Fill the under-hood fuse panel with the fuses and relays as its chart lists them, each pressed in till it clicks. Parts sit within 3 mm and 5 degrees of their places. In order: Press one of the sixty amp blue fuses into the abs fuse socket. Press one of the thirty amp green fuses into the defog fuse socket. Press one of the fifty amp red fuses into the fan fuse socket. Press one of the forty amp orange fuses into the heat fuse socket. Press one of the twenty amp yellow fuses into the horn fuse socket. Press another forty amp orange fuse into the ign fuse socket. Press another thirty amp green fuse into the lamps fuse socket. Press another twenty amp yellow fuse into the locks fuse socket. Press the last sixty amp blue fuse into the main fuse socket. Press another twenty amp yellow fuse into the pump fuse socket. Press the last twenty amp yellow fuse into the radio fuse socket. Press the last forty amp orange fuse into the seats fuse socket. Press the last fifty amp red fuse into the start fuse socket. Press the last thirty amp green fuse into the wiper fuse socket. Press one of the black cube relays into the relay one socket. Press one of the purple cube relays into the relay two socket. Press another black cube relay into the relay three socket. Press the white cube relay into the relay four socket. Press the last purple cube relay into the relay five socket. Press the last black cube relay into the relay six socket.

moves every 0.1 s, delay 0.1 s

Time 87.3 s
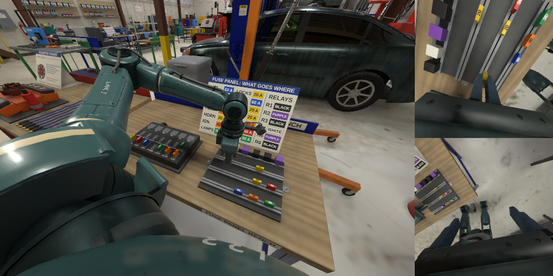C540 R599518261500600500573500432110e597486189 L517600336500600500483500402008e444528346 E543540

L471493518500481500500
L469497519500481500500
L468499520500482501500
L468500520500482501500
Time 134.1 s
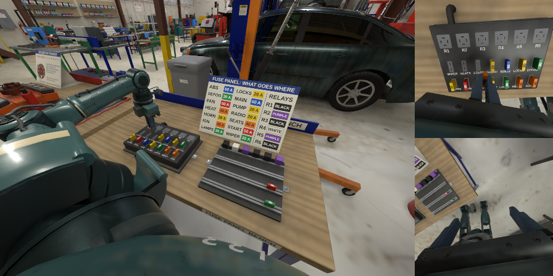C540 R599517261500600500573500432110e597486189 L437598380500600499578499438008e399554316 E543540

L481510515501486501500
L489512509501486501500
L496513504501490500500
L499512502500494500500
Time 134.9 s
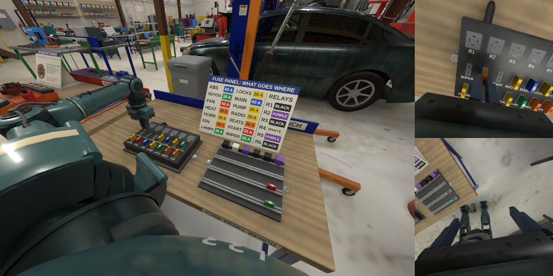C540 R599517261500600500573500432110e597486189 L429606386500600500591500458008e400553317 E543540

L501500500
hold
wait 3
L501500500
L501502500
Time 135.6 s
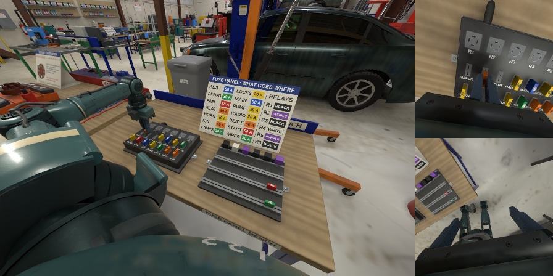C540 R599517261500600500573500432110e597486189 L430606386500600500591500458008e400553317 E543540

L501504500
L500505500
L500505499
L500506499
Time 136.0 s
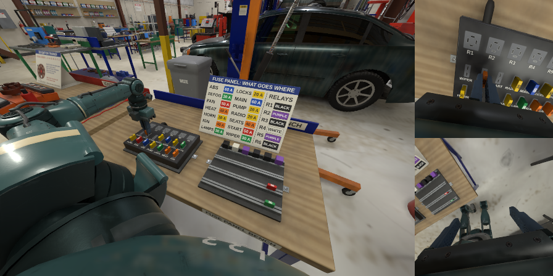C540 R599517261500600500573500432110e597486189 L430607386500600500591500458008e400553317 E543540

L500506499
L500507499e500504499
L500508499
L500509499
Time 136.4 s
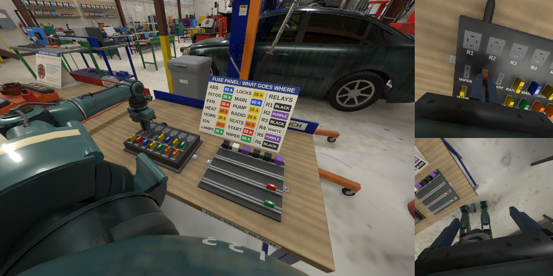C540 R599517261500600500573500432110e597486189 L430609386500600500591500458008e400553317 E543540

L500510499
hold
L500504499
L500501499
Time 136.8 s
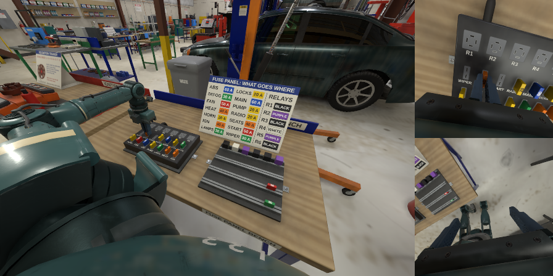C540 R599517261500600500573500432110e597486189 L430610386500600500591500458008e400553317 E543540

L501499499
L501498499
hold
hold
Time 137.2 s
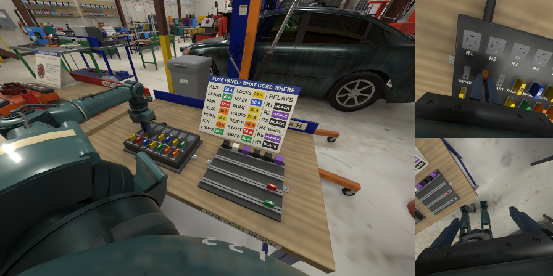C540 R599517261500600500573500432110e597486189 L430610386500600500591500458008e400553317 E543540

L500499500500500500500
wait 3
L500499500500500500510
hold
hold
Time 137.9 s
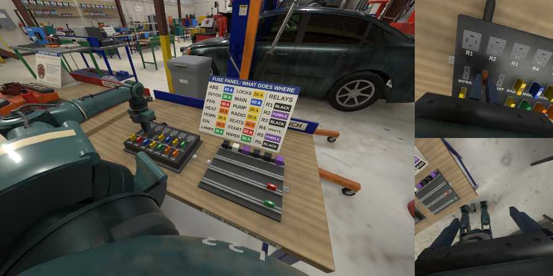C540 R599517261500600500573500432110e597486189 L430610386500600500591500458018e400553317 E543540

hold
L500499500
L500495499
L501491499
L501487500500501500500
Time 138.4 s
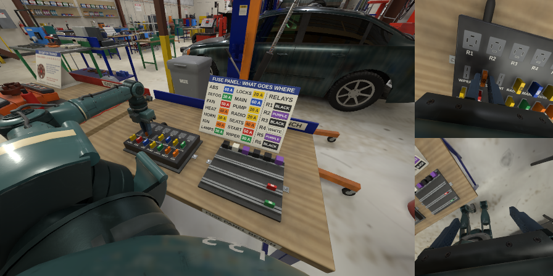C540 R599517261500600500573500432110e597486189 L430608386500600500591500458018e400553317 E543540

L502485499500504500500
L507486497500508500500
L515490492500511500504
L526494487500514500500
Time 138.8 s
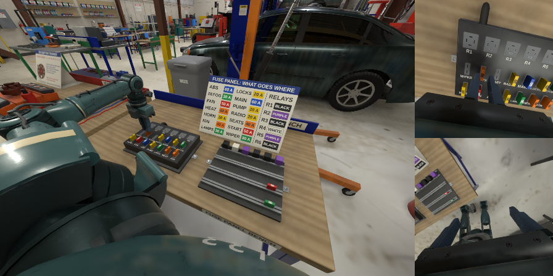C540 R599517261500600500573500432110e597486189 L432603385500600500587500451018e400553317 E543540

L535498481499515500500
L543500477499515500500e502499503
L547500475500514500500e505498507
L550500474500514499500e507495510
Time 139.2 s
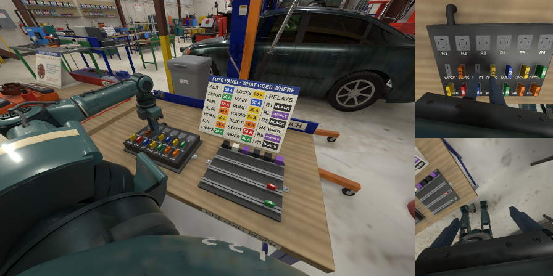C540 R599517261500600500573500432110e597486189 L447602376500600500575500433022e401552318 E543540

L550500474499515499500
L549500474499515499500
L550500474500515500500
L550500473500514500500
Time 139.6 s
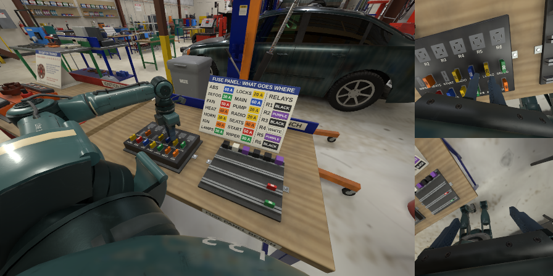C540 R599517261500600500573500432110e597486189 L468602365500600500559500419022e406547325 E543540

L550500474499514499500
L550500474499515499500
L549500474500515499500e534477524
L549500474500515499500e540478524
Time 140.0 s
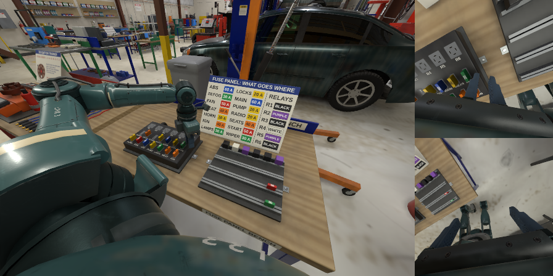C540 R599517261500600500573500432110e597486189 L489602354499600500540500408022e419538336 E543540

L549499474500514499500e543479522
L550500473499514499500e548480520
L549500475500515499500e551483517
L549500475500515500500e554485514
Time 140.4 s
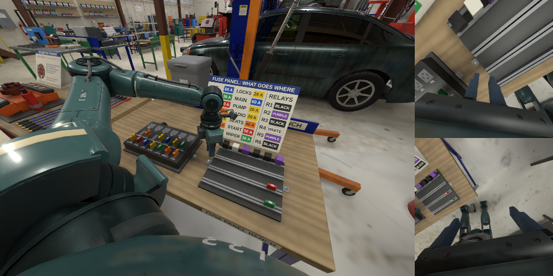C540 R599517261500600500573500432110e597486189 L509601342500600500520500402022e439530344 E543540

L550500474500514500500
L551500474500514499500
L549500474499515499500
L549500474499515499500
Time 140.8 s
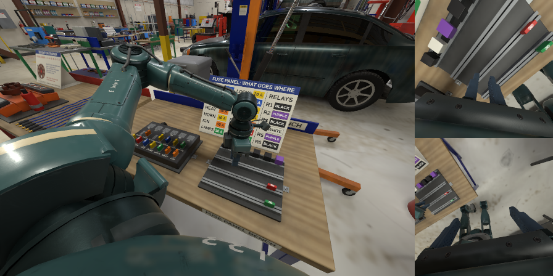C540 R599517261500600500573500432110e597486189 L530602331499600500498500400022e463526347 E543540

L548501475500515499500e554497494
L545505476500514499500e551499491
L539509479500515499500
L529512485500515499500
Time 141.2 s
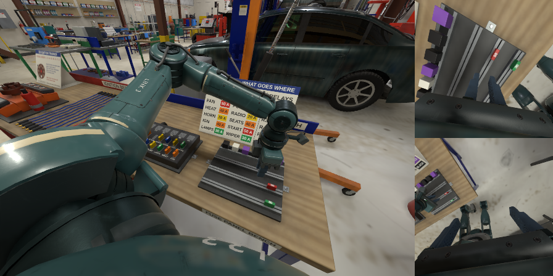C540 R599517261500600500573500432110e597486189 L550603321500600500477500403022e484527344 E543540

L519514490500513500500
L509514495500510500500
L503511499500507499500
L500508500500504499500
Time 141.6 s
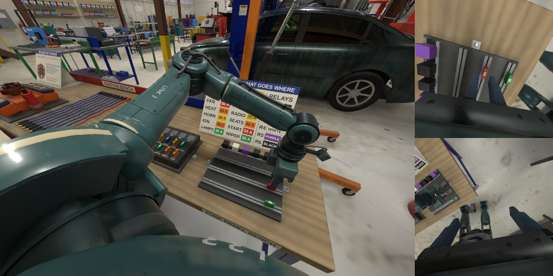C540 R599517261500600500573500432110e597486189 L557609317500600500460500408022e490531343 E543540

L500506501
hold
hold
hold
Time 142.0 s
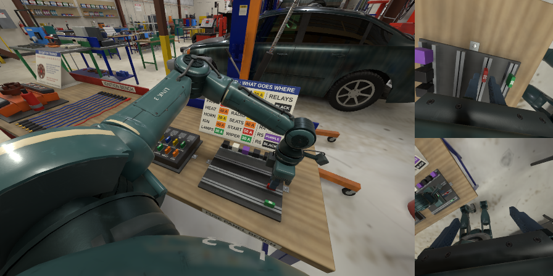C540 R599517261500600500573500432110e597486189 L557611317500600500458500409022e490531343 E543540

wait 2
L500505498
L500510497500500500494
L499513498
L500511500
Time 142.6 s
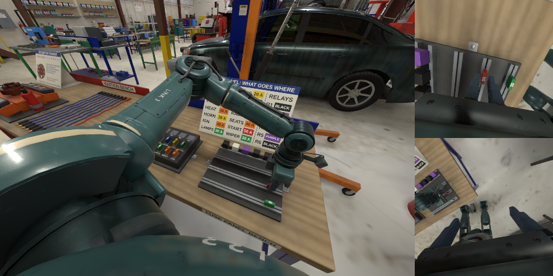C540 R599517261500600500573500432110e597486189 L557614316500600500458500409016e491533343 E543540

L500507500
hold
hold
L500499500500500500484
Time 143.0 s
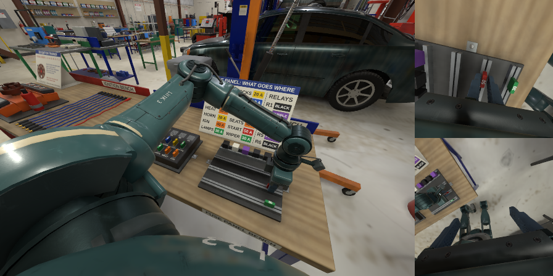C540 R599517261500600500573500432110e597486189 L557616316500600500458500409016e491534343 E543540

hold
hold
hold
hold
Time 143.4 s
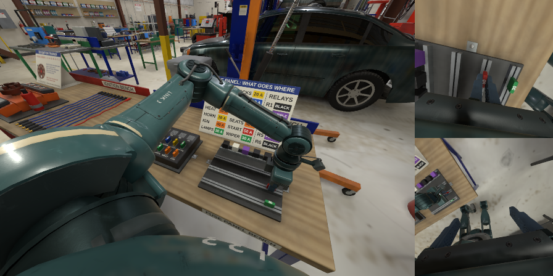C540 R599517261500600500573500432110e597486189 L557615316500600500458500409008e491534343 E543540

hold
L500497500
L500492500
L500484500500499500500e498488499
L499478501500497500500
L495474504500493500500
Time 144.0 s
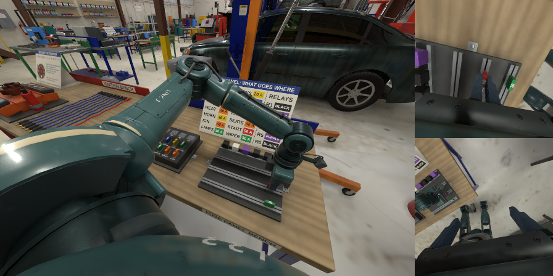C540 R599517261500600500573500432110e597486189 L557611316500600500459500409008e490530343 E543540

L489473507500489501500
L478475512500486501500
L469479517500485500500
L460485522500485500500e454491507
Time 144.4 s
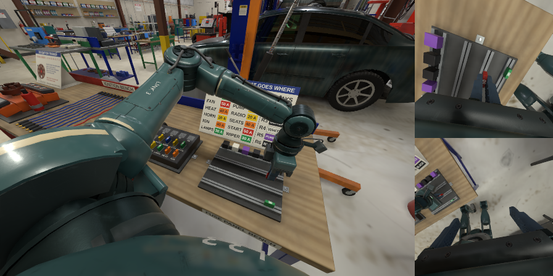C540 R599518261500600500573500432110e597486189 L550600320500600500475500403008e479525345 E543540

L455492524500486500500e450495505
L453497525500485501500e447501504
L452499526500485501500e446505501
L452501527500485501500e447506497
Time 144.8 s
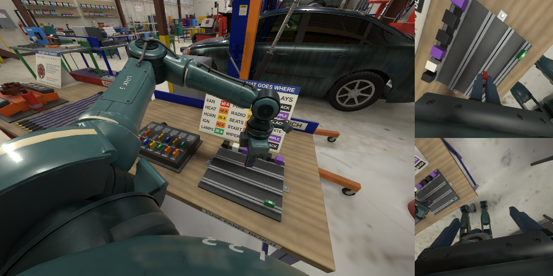C540 R599517261500600500573500432110e597486189 L531597330500600500496500400008e457525347 E543540

L453500526500485500500
L453500526500485501500
L452500526500485501500
L451500526500485501500
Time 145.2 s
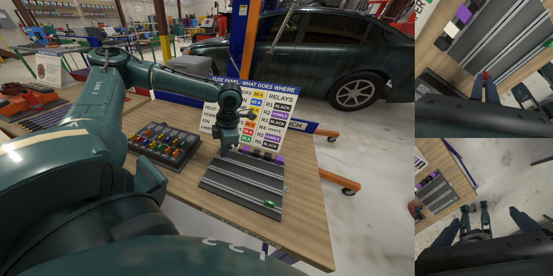C540 R599517261500600500573500432110e597486189 L511597342500600500518500402008e434530343 E543540

L452500526501485501500
L453501526501485501500
L453500527500485501500
L452500527500485500500
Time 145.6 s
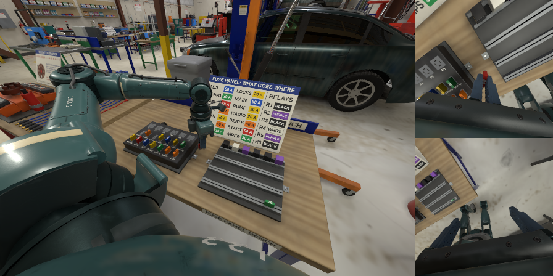C540 R599517261500600500573500432110e597486189 L491597353500600500540500408008e416539334 E543540

L452500526500486500500
L452500526500485501500
L452500526501485501500
L453500526501485501500e486517482
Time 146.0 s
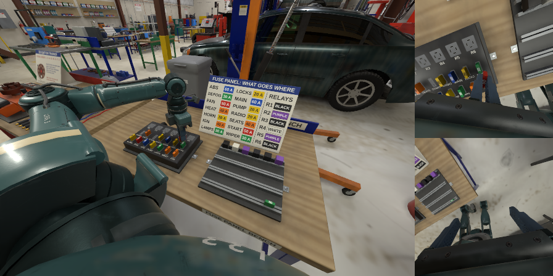C540 R599517261500600500573500432110e597486189 L471597364501600500558499419008e405547324 E543540

L452500527500485501500
L453500526500485501500
L455501524500485501500
L461503522501485501500
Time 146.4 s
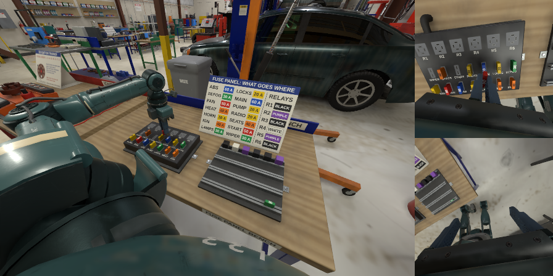C540 R599517261500600500573500432110e597486189 L451597375500600499575499434008e401552319 E543540

L468507518501485501500
L479511512501486500500
L488513506500487500500
L495513503500490500500
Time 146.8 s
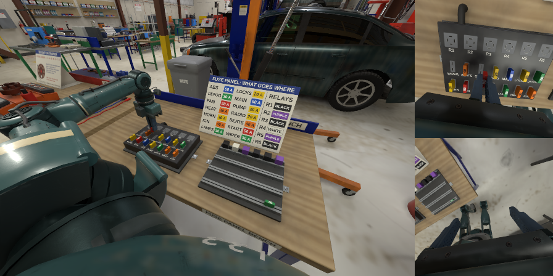C540 R599517261500600500573500432110e597486189 L439601381500600500587500451008e400553317 E543540

L499512501500494500500e500504499
L501510500
L501506500
hold
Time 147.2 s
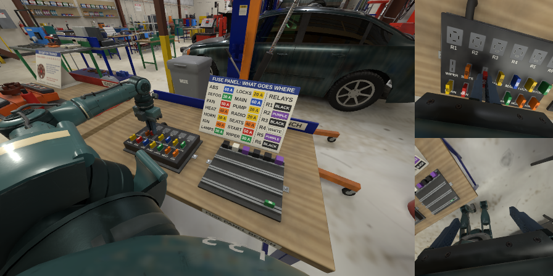C540 R599517261500600500573500432110e597486189 L439605382500600500591500458008e400554317 E543540

hold
L500500500
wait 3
L500501499
L500503499
L500504500
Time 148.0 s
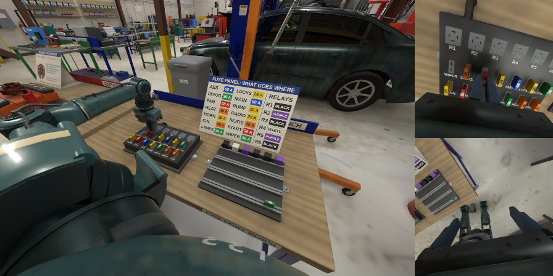C540 R599517261500600500573500432110e597486189 L439606381500600500591500458008e400554317 E543540

L500505500
L500505500
L500505500
L500506500
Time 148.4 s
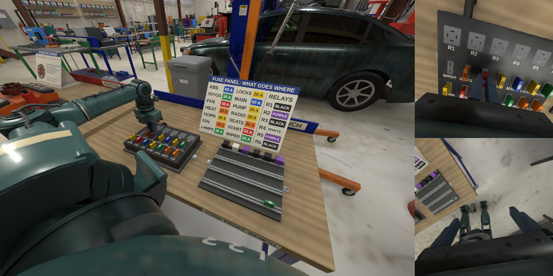C540 R599517261500600500573500432110e597486189 L439608382500600500591500458008e400554317 E543540

L500508499
L500508499
L500509499
L500510499
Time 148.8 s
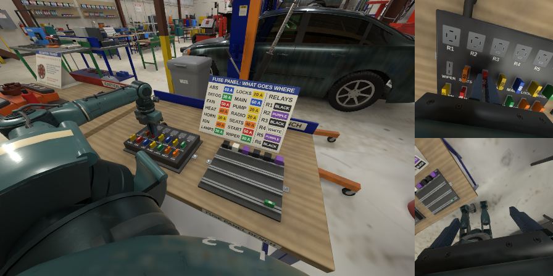C540 R599517261500600500573500432110e597486189 L439609382500600501591500458008e400554318 E543540

hold
L500505499
L500501499
L500499499
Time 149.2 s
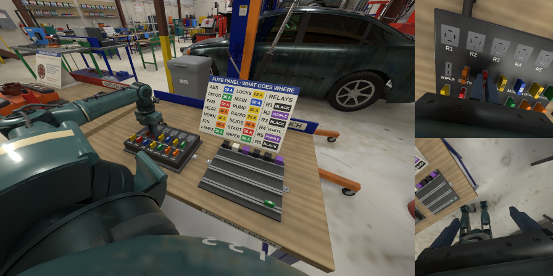C540 R599517261500600500573500432110e597486189 L439610382500600500591500458008e400554317 E543540

L500498499
hold
hold
L500499500500500500500
hold
hold
hold
L500500500
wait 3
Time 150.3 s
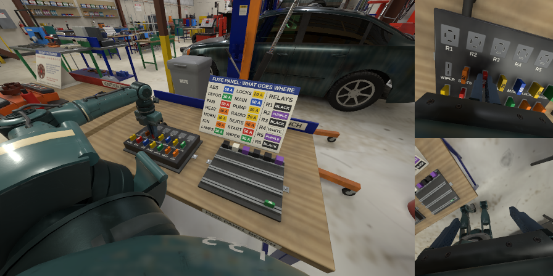C540 R599517261500600500573500432110e597486189 L439610382500600500591500458008e400553317 E543540

L500500500500500500510
hold
hold
hold
L500499500
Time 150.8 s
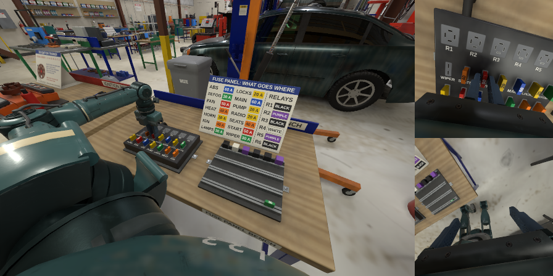C540 R599517261500600500573500432110e597486189 L439610382500600500591500458018e400553317 E543540

L500496500
L500491499
L501487499500501500500
L502485499500503500500
